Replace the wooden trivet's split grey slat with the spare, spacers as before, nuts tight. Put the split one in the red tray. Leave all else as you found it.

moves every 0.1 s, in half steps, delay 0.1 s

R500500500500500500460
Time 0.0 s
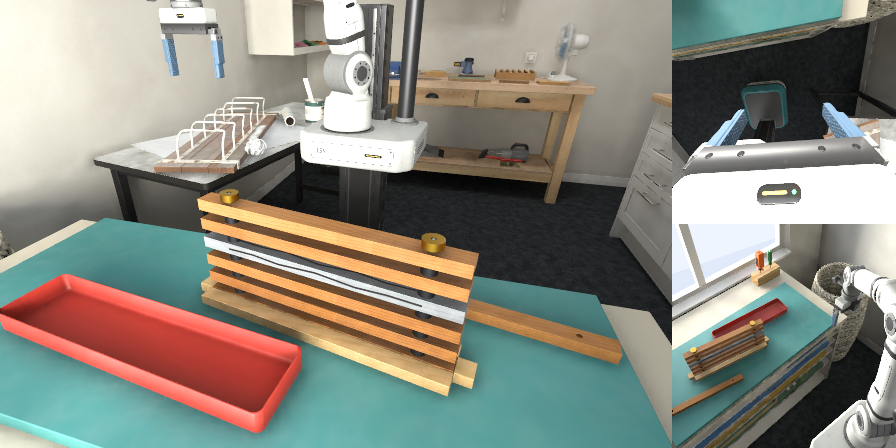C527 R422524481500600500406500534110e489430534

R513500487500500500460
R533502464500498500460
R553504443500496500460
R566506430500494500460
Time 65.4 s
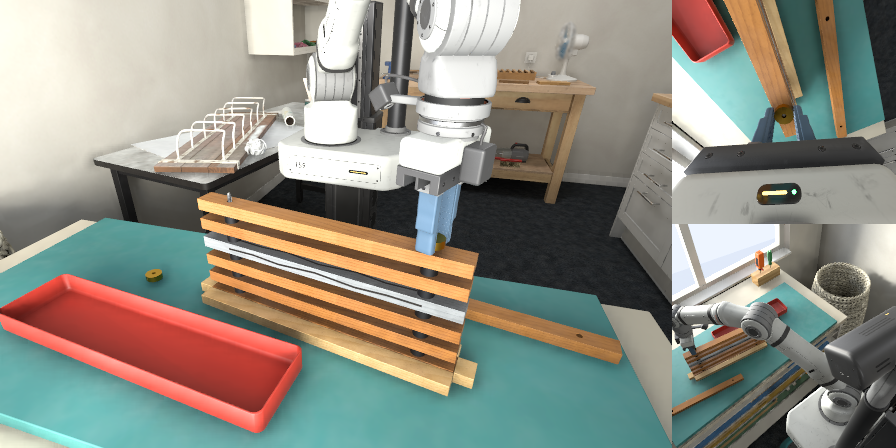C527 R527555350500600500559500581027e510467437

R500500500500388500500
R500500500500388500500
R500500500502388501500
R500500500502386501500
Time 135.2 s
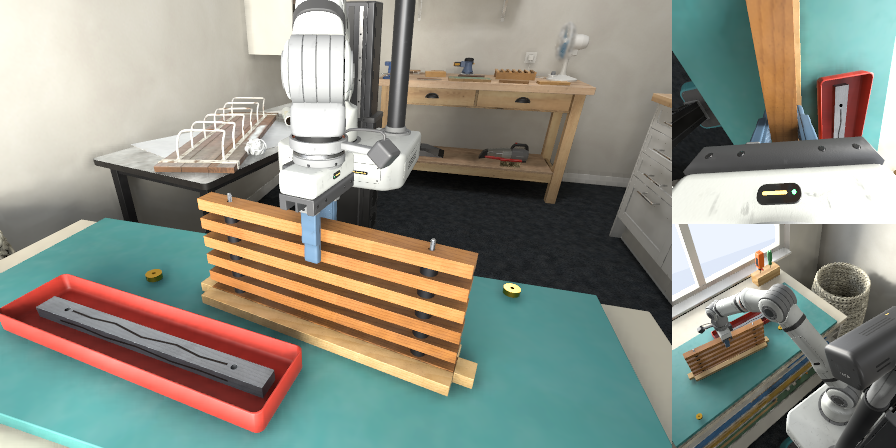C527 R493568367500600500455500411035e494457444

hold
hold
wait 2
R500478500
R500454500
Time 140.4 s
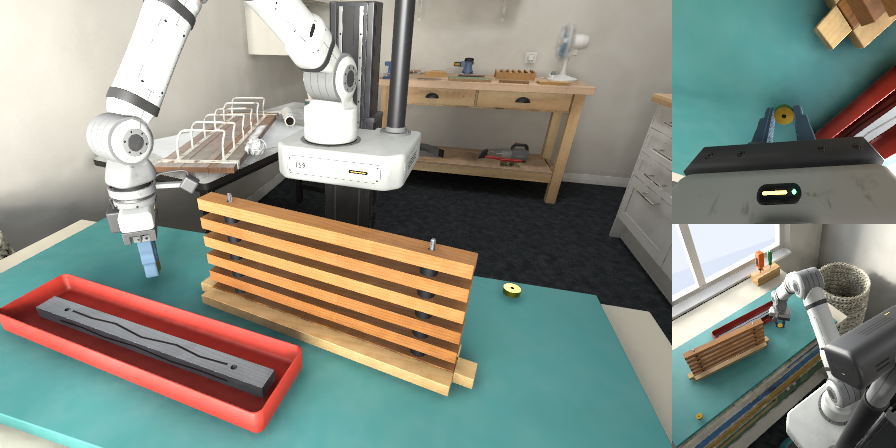C527 R418590397500600500541500409027e452464451

R511396497500474500500
R523398493500474500500
R535402488501472498500
R552410484501472498500
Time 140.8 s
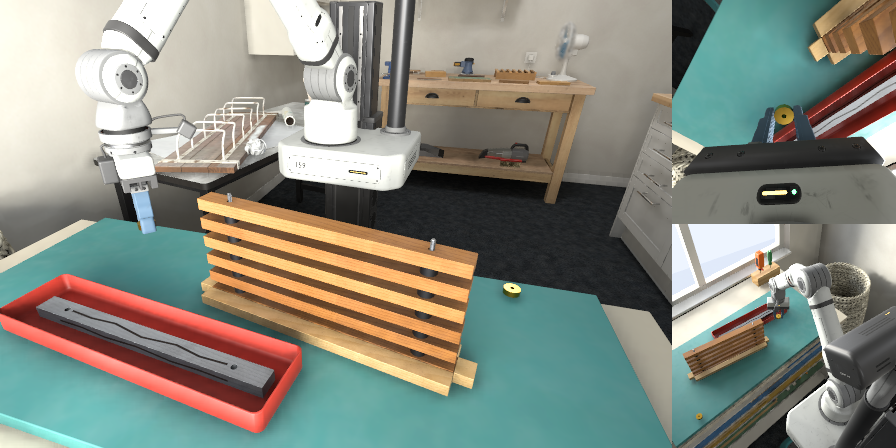C527 R422569395500600500558500418027e460452458

R564418480500472500500
R576430476500472500500
R584440474500474500500
R588448471501474498500
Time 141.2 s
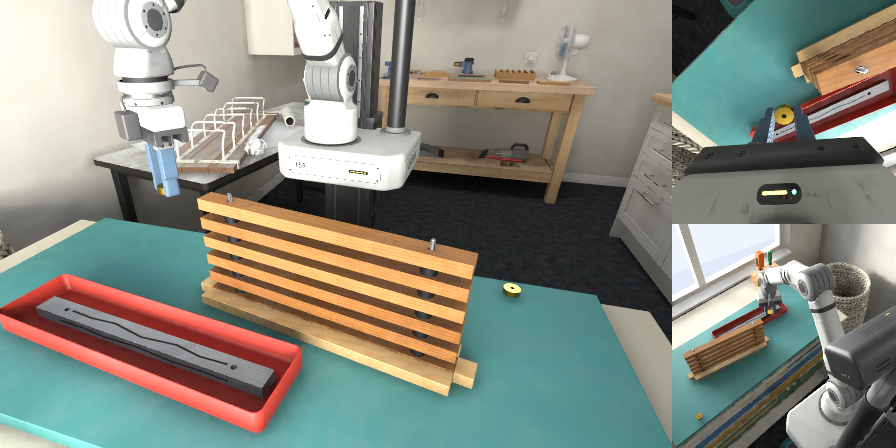C527 R436554391500600500572500430027e468447462

R589454469501474498500
R585464472500476500500
R576478476500476500500
R552508484501478498500
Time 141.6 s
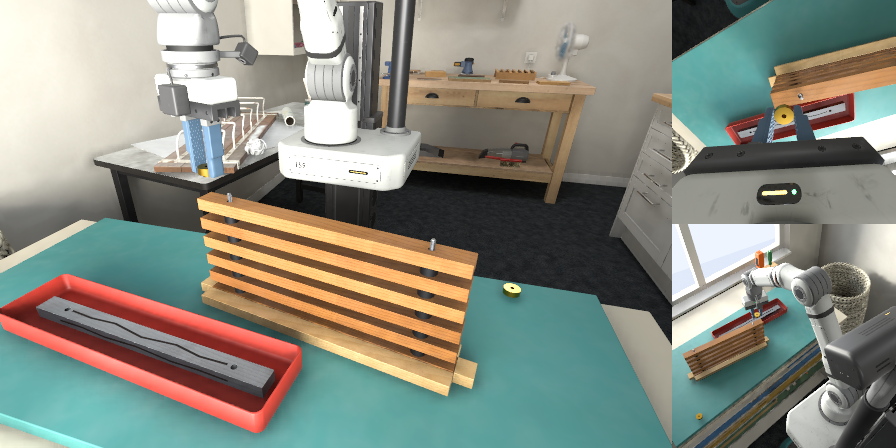C527 R454546386499600500584500445027e478443464

R527534490501484498500
R508530495500492500500
R503510499
hold
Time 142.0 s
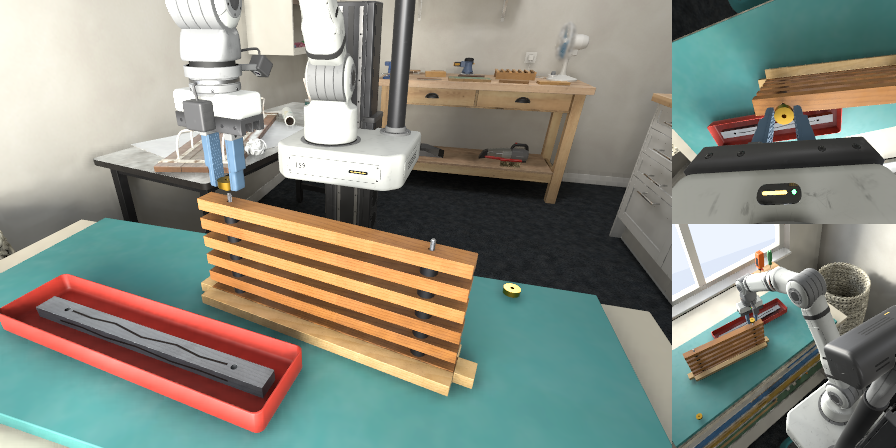C527 R460550384500600500589500454027e480444461

R499500502
hold
hold
hold
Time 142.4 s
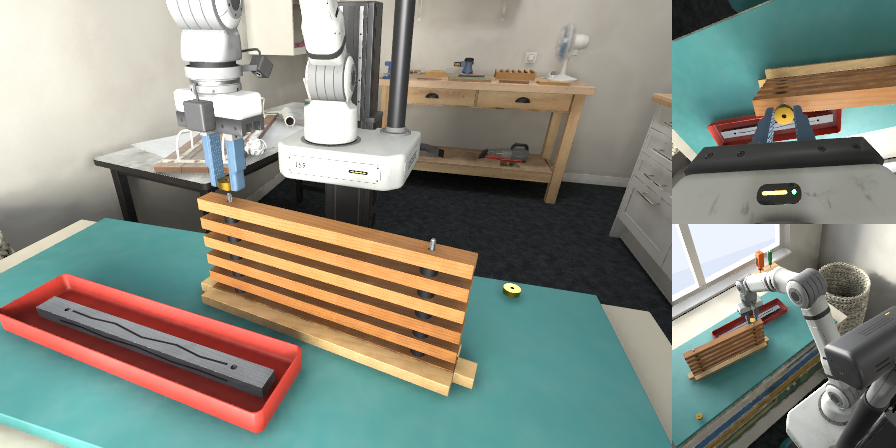C527 R460550384500600500589500454027e480444461

R500500500
hold
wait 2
R500508500
R500518500
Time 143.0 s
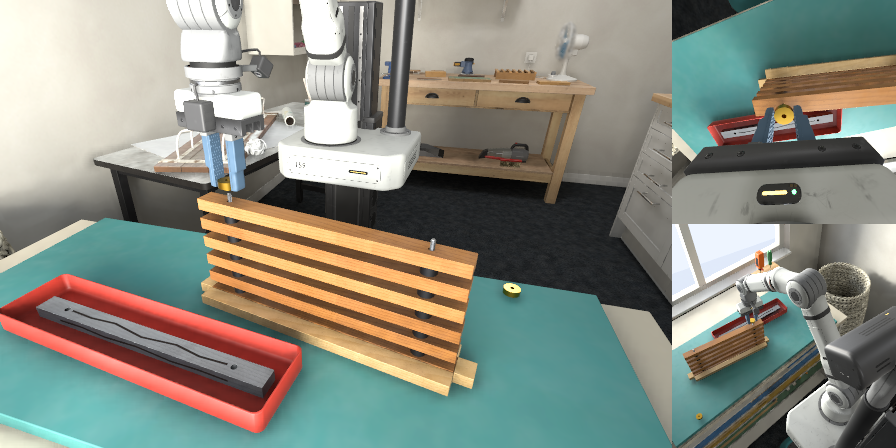C527 R460551384500600500589500454027e480444461

R500522500
R500520500
R499512502
hold
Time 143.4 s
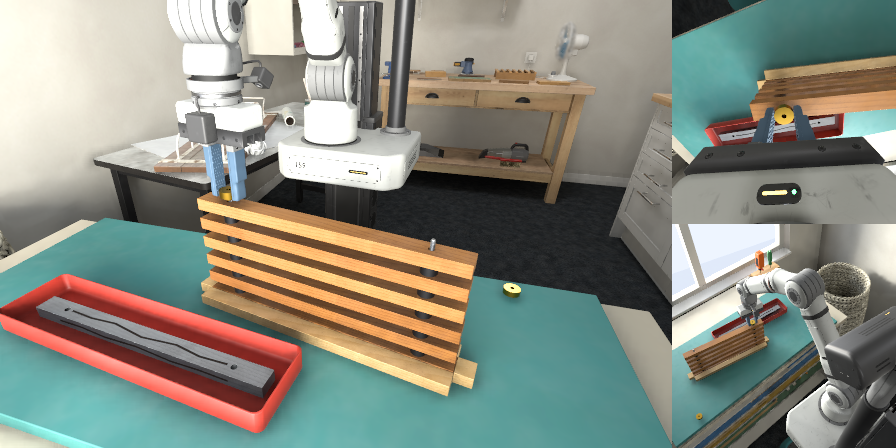C527 R460555384500600500589500454027e480445459

hold
R500504500500546500500
R500504500500592500500
R500504500498610499500
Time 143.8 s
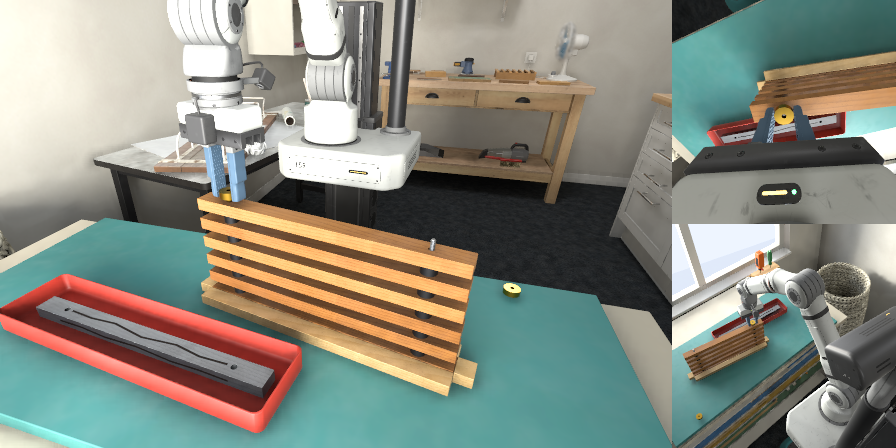C527 R460555384500600500582500443027e480445459

R500504500498614499500
R500504500500614500500
R500504500500614500500
R500504500500614500500
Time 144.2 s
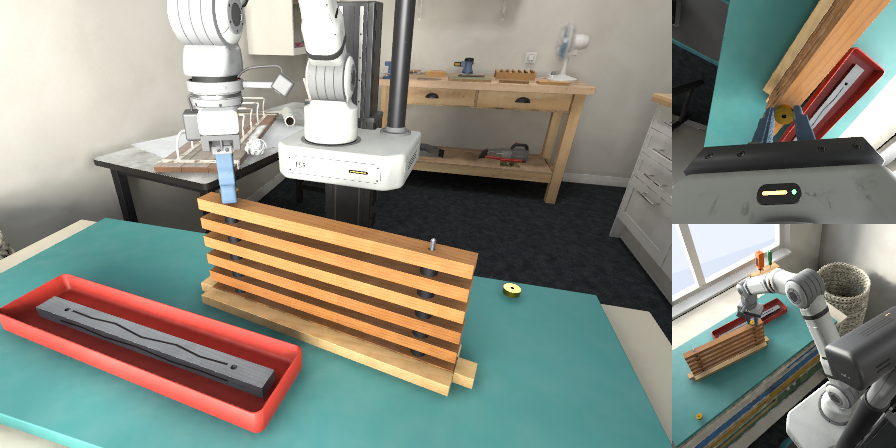C527 R460555384500600500504500400027e480446459

R500504500500614500500
R500504500500614500500
R500504500500614500500
R500504500499614502500
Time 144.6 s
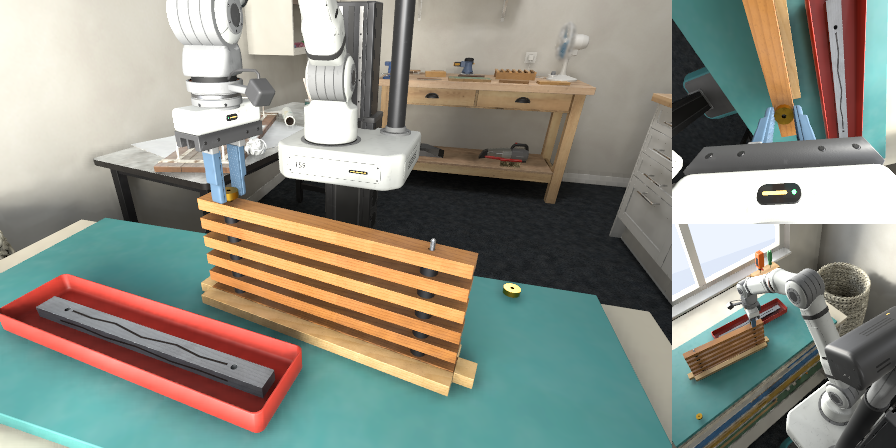C527 R460555384500600500436500423027e480446459

R500504500499616502500
R500504500500616500500
R500504500500614500500
R500504500500614500500
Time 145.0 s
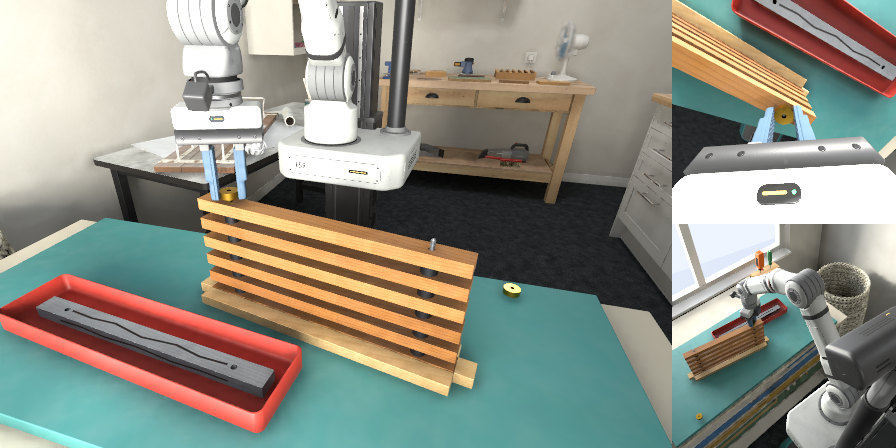C527 R460555384500600500400500507027e480446459

R500504500500614500500
R500504500500614500500
R500504500499614502500
R502504501499614502500
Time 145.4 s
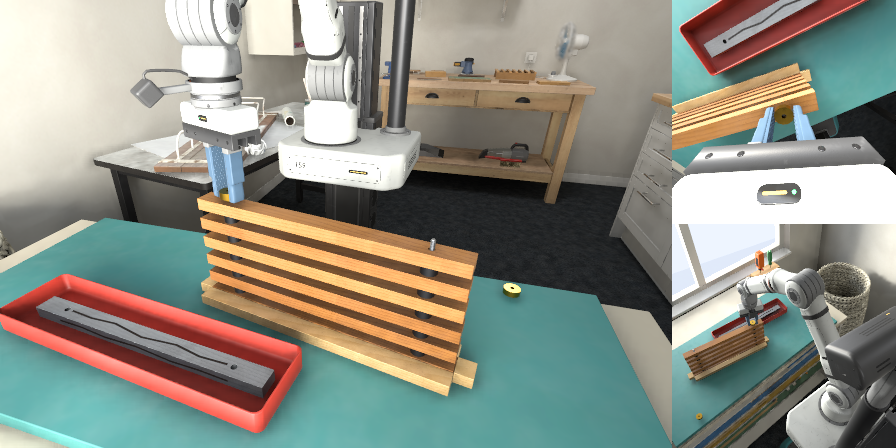C527 R459555384500600500430500571027e480446459

R502504501500614500500
R500504500500614500500
R500504500500614500500
R500504500500614500500
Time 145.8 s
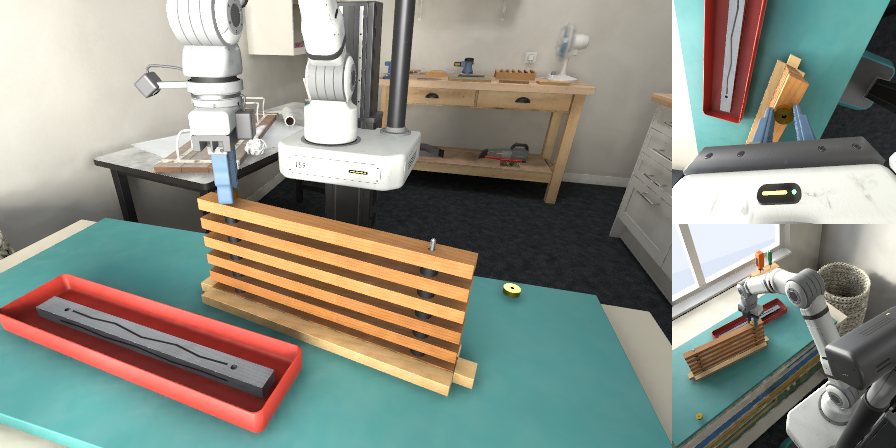C527 R459555384500600500516500599027e480446459

R500504500500614500500
R500504500500614500500
R500504500500616500500
R500502500500616500500
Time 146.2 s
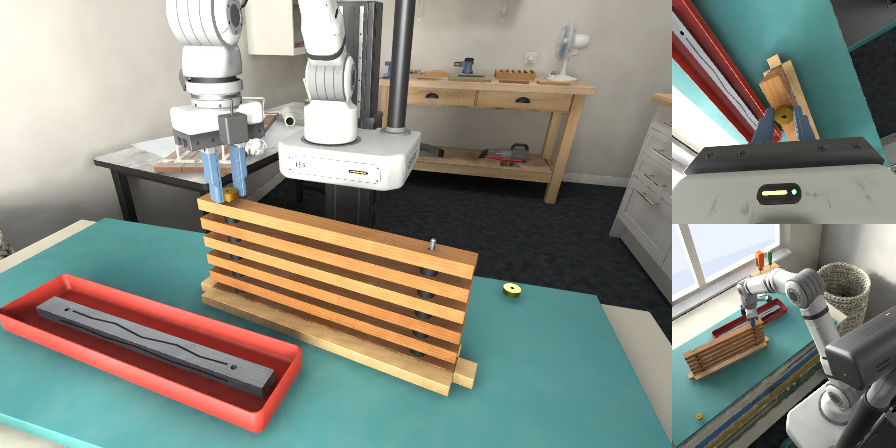C527 R459555384500600500578500563027e480446459

R500504500499606502510
R500502500499568502509
R500500500500526500500
hold
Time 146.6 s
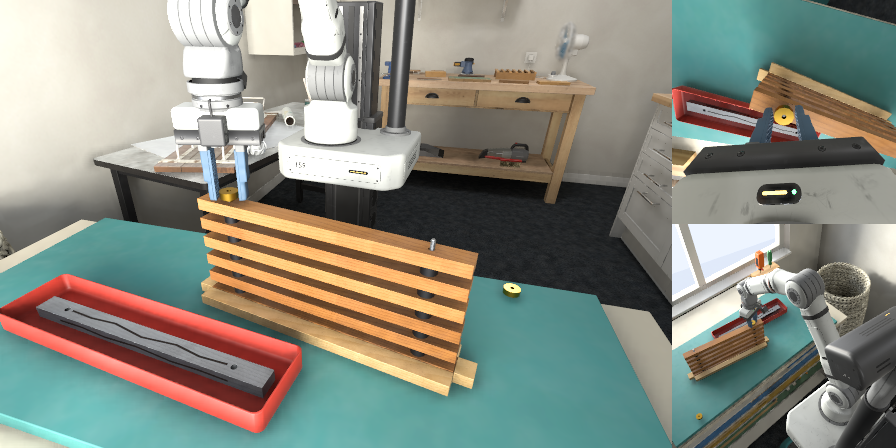C527 R460555384500600500600500497036e480446459

R500498500500492500500
R500500500500454500500
R500500500500412500500
R500500500500392500500
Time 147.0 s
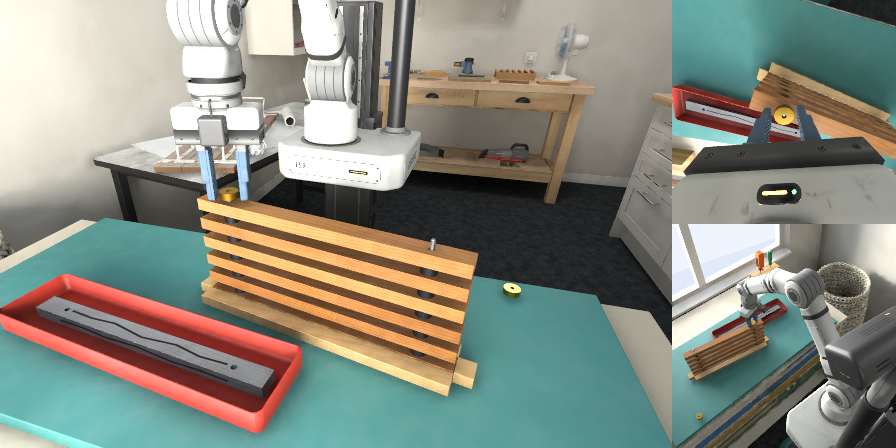C527 R459555384500600500598500518036e480446459

R500498500500388500500
R500500500500388500500
R500500500500386500500
R500500500500386500500
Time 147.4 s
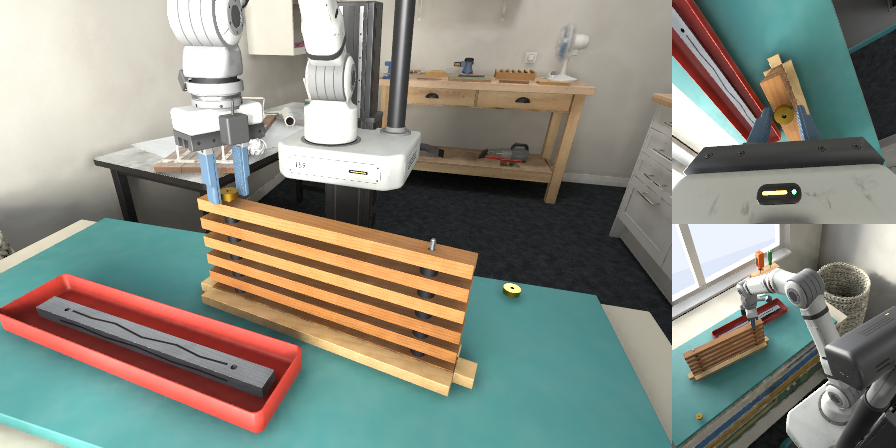C527 R459555384500600500553500585036e480446459

R500498500500388500500
R500500500500388500500
R500500500501388498500
R500500500503388499500
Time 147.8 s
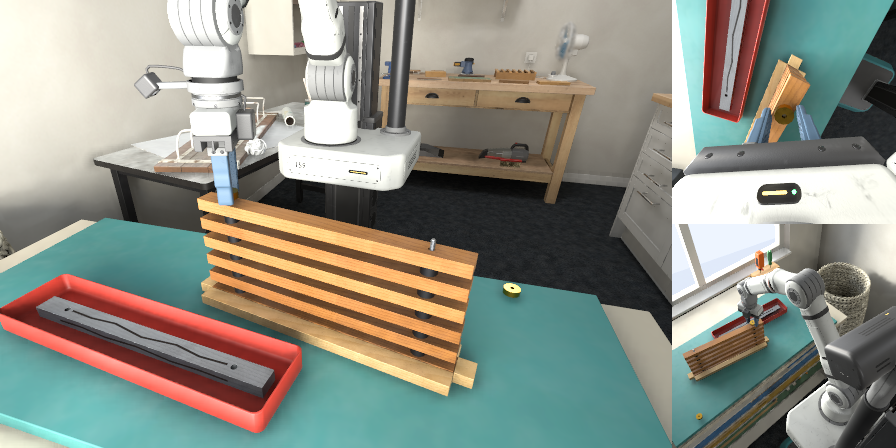C527 R460555384500600500472500596036e480446459

R500500500500388500500
R502500501500386500500
R499498502500386500500
R500498500500388500500
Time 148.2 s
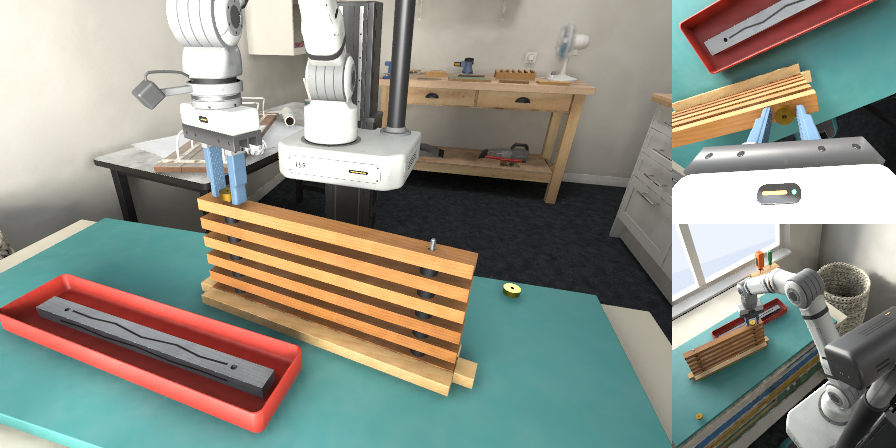C527 R460555384500600500415500553036e480446459

R500500500500388500500
R500500500500388500500
R500500500500388500500
R500500500500388500500
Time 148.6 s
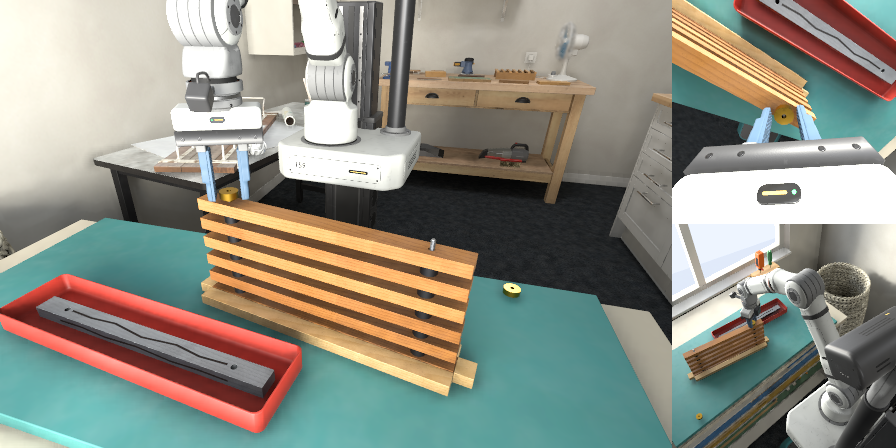C527 R460555384500600500404500473036e480446459

R500500500500388500500
R500500500500386500500
R500498500500386500500
R500498500500388500500
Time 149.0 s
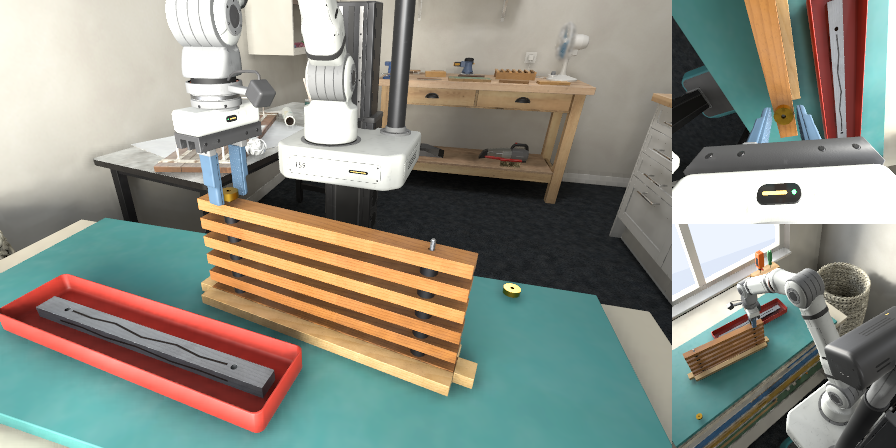C527 R459555384501600500466500406036e480446459

R500500500499388502500
R501500503500388500500
R501500503500394500500
R500500500500434500500
